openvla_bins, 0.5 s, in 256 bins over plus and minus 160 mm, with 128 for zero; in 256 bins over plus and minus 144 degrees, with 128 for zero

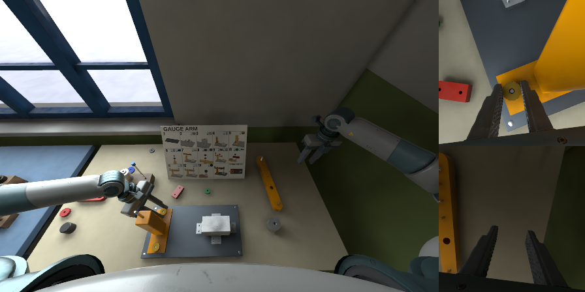R 420 73 712, 0 64 77, 100 -2 1, 46. L -256 295 659, 41 65 64, -22 75 -62, 29. Base. Head 0 50. Camera 734, 0 -64 -77

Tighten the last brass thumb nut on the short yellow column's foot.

128 128 128 128 128 128 91 128 128 128 128 160 167 53 128 128 128 128 128
